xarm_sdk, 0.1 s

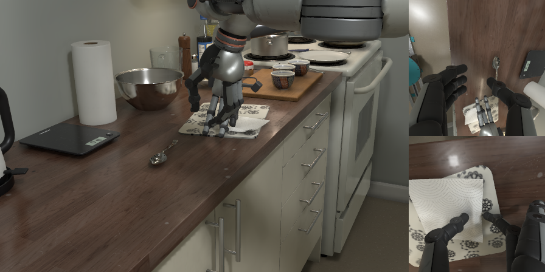R 702 -12 24, 0 -1 -100, 5 100 -1, 26, tips 0 -24 145, 23 98 133, 0 20 146, -23 98 133. L 635 278 154, 34 -2 -94, 94 -6 34, 37, tips 0 28 144, 23 -26 147, 0 -26 147, -23 -26 146. Base. Camera 225 1189 465, 39 -85 -35, -91 -41 -2
right.set_servo_cartesian([701.7, -12.1, 23.7, -179.4, 0.0, 177.0])
right.set_gripper_position(176)
right.move_thumb(0.0, -24.3, 144.5)
right.move_index(23.0, 97.8, 133.3)
right.move_middle(0.0, 19.5, 146.4)
right.move_ring(-23.0, 97.8, 133.3)
left.set_servo_cartesian([635.2, 278.2, 153.5, 160.2, -0.2, 86.7])
left.set_gripper_position(247)
left.move_thumb(0.0, 27.9, 144.4)
left.move_index(23.0, -26.4, 147.1)
left.move_middle(0.0, -26.4, 147.1)
left.move_ring(-23.0, -26.3, 146.3)
base.move(0.0, 0.0, 0.0)

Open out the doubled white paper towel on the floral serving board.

right.set_servo_cartesian([701.8, -12.8, 22.2, -181.4, -0.1, 177.0])
right.set_gripper_position(190)
right.move_thumb(0.0, -25.2, 146.5)
right.move_index(23.0, 103.0, 128.2)
right.move_middle(0.0, 20.0, 146.8)
right.move_ring(-23.0, 102.1, 129.1)
left.set_servo_cartesian([635.8, 278.2, 153.3, 160.3, -0.2, 86.7])
left.set_gripper_position(244)
left.move_thumb(0.0, 27.5, 144.3)
left.move_index(23.0, -26.3, 147.2)
left.move_middle(0.0, -26.3, 147.2)
left.move_ring(-23.0, -26.1, 146.3)
base.move(0.0, 0.2, 0.0)
